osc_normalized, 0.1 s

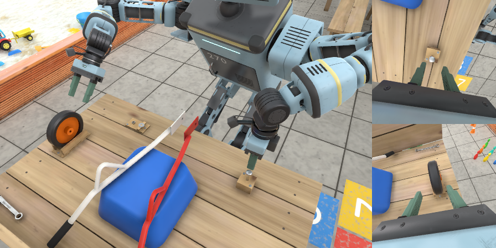R 640 -289 168, 70 11 -70, 15 -99 0, 62. L 467 327 131, 1 -1 -100, -99 -16 -1, 40. Base. Camera 972 479 758, -55 -45 -70, -63 77 0

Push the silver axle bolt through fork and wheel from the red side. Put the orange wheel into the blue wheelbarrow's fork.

[0.000, 0.000, 0.000, 0.000, 0.000, 0.000, -0.12, 0.003, 0.005, -0.006, 0.000, 0.000, 0.000, 0.27, 0.000, 0.000, 0.000]
